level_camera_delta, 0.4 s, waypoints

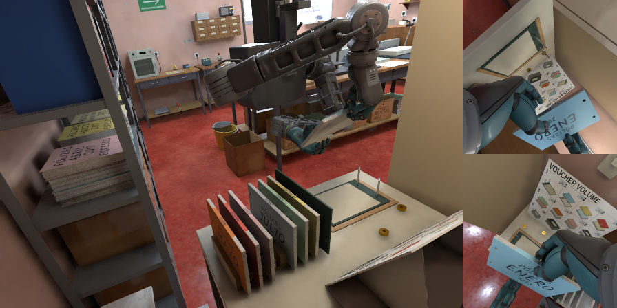R 292 239 655, -22 77 60, 38 64 -67, 4, tips 14 37 124, 24 56 124, 6 57 124, -10 43 56. L 252 347 760, 29 -61 -74, -31 -79 53, 39, tips 15 -20 124, 21 -74 126, 4 -74 125, -12 -75 122. Base. Camera 569, -6 45 89, 99 12 0

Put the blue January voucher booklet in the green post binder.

R500500500500500500496t503528488i497488495m499487494r500499500 L509494482496496497487t500492500i500507499m500507500r500507500 B500500500
